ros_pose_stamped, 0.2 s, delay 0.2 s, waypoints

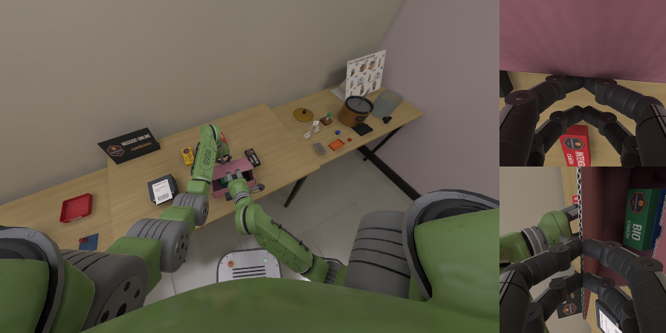R 432 33 1033, 85 21 -49, -47 -12 -87, 0, tips 18 -6 146, 18 6 146, -18 4 146, -18 -6 146. L 624 88 885, 18 -9 -98, -22 97 -13, 0, tips 18 6 146, 18 -5 147, -18 -5 147, -18 6 146. Base. Camera 100 -6 1640, 52 -5 -85, -9 -100 0
right_pose: {position: {x: 0.4322, y: 0.0333, z: 1.0331}, orientation: {x: -0.680, y: 0.532, z: -0.311, w: 0.398}}
right_gripper: {position: 0.0000}
right_thumb: {thumb_x: 0.0183, thumb_y: -0.0058, thumb_z: 0.1462}
right_index: {index_x: 0.0184, index_y: 0.0060, index_z: 0.1460}
right_middle: {middle_x: -0.0184, middle_y: 0.0044, middle_z: 0.1462}
right_ring: {ring_x: -0.0184, ring_y: -0.0055, ring_z: 0.1458}
left_pose: {position: {x: 0.6245, y: 0.0881, z: 0.8849}, orientation: {x: -0.119, y: 0.988, z: -0.058, w: 0.083}}
left_gripper: {position: 0.0000}
left_thumb: {thumb_x: 0.0182, thumb_y: 0.0060, thumb_z: 0.1462}
left_index: {index_x: 0.0184, index_y: -0.0053, index_z: 0.1466}
left_middle: {middle_x: -0.0184, middle_y: -0.0049, middle_z: 0.1466}
left_ring: {ring_x: -0.0184, ring_y: 0.0063, ring_z: 0.1464}
base: {forward: 0.0000, left: 0.0000, turn_left: 0.000}

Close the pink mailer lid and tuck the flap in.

right_pose: {position: {x: 0.4265, y: 0.0318, z: 1.0152}, orientation: {x: -0.671, y: 0.521, z: -0.325, w: 0.416}}
right_gripper: {position: 0.0002}
right_thumb: {thumb_x: 0.0183, thumb_y: -0.0015, thumb_z: 0.1443}
right_index: {index_x: 0.0184, index_y: -0.0017, index_z: 0.1427}
right_middle: {middle_x: -0.0184, middle_y: -0.0041, middle_z: 0.1425}
right_ring: {ring_x: -0.0184, ring_y: 0.0034, ring_z: 0.1425}
left_pose: {position: {x: 0.6243, y: 0.0882, z: 0.8837}, orientation: {x: -0.119, y: 0.988, z: -0.058, w: 0.083}}
left_thumb: {thumb_x: 0.0181, thumb_y: -0.0060, thumb_z: 0.1407}
left_index: {index_x: 0.0184, index_y: 0.0127, index_z: 0.1375}
left_middle: {middle_x: -0.0184, middle_y: 0.0137, middle_z: 0.1376}
left_ring: {ring_x: -0.0184, ring_y: -0.0117, ring_z: 0.1374}
base: {forward: -0.0002, left: 0.0003, turn_left: -0.001}
